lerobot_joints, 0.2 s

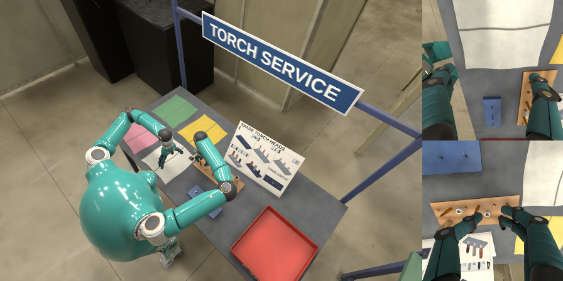R joints 98 44 -73 97 97 -91 -16, 449 -61 1013, 0 0 -100, 1 100 0, 32, tips 0 -27 145, 12 22 146, -12 22 146. L joints 82 50 -58 123 -88 99 84, 341 94 988, -1 -1 -100, 100 -10 -1, 126, tips 0 75 145, 12 -74 147, -12 -74 147. Torso joints 483. Base. Camera 6 -566 2166, 41 41 -82, 70 -71 0
{"right_j1.pos": 97.7, "right_j2.pos": 44.2, "right_j3.pos": -72.5, "right_j4.pos": 96.7, "right_j5.pos": 97.0, "right_j6.pos": -91.0, "right_j7.pos": -16.3, "right_grip.pos": 25, "right_thumb_x.pos": 0.0, "right_thumb_y.pos": -26.5, "right_thumb_z.pos": 145.1, "right_index_x.pos": 11.5, "right_index_y.pos": 22.2, "right_index_z.pos": 146.1, "right_middle_x.pos": -11.5, "right_middle_y.pos": 22.2, "right_middle_z.pos": 146.1, "left_j1.pos": 82.0, "left_j2.pos": 49.5, "left_j3.pos": -58.3, "left_j4.pos": 123.1, "left_j5.pos": -87.9, "left_j6.pos": 99.1, "left_j7.pos": 84.2, "left_grip.pos": 100, "left_thumb_x.pos": 0.0, "left_thumb_y.pos": 75.1, "left_thumb_z.pos": 145.5, "left_index_x.pos": 11.5, "left_index_y.pos": -74.0, "left_index_z.pos": 146.6, "left_middle_x.pos": -11.5, "left_middle_y.pos": -74.0, "left_middle_z.pos": 146.6, "t1.pos": 482.9, "forward.pos": 0.0, "left.pos": 0.0, "turn_left.pos": 0.0}

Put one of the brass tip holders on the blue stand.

{"right_j1.pos": 97.8, "right_j2.pos": 41.9, "right_j3.pos": -72.9, "right_j4.pos": 94.4, "right_j5.pos": 96.3, "right_j6.pos": -90.7, "right_j7.pos": -16.5, "right_grip.pos": 18, "right_thumb_x.pos": 0.0, "right_thumb_y.pos": -18.2, "right_thumb_z.pos": 143.3, "right_index_x.pos": 11.5, "right_index_y.pos": 17.1, "right_index_z.pos": 144.8, "right_middle_x.pos": -11.5, "right_middle_y.pos": 17.1, "right_middle_z.pos": 144.8, "left_j1.pos": 82.0, "left_j2.pos": 49.5, "left_j3.pos": -58.3, "left_j4.pos": 123.1, "left_j5.pos": -87.9, "left_j6.pos": 99.0, "left_j7.pos": 84.2, "left_grip.pos": 100, "left_thumb_x.pos": 0.0, "left_thumb_y.pos": 75.1, "left_thumb_z.pos": 145.4, "left_index_x.pos": 11.5, "left_index_y.pos": -74.1, "left_index_z.pos": 146.5, "left_middle_x.pos": -11.5, "left_middle_y.pos": -74.1, "left_middle_z.pos": 146.5, "t1.pos": 482.9, "forward.pos": -0.2, "left.pos": 0.0, "turn_left.pos": 0.0}
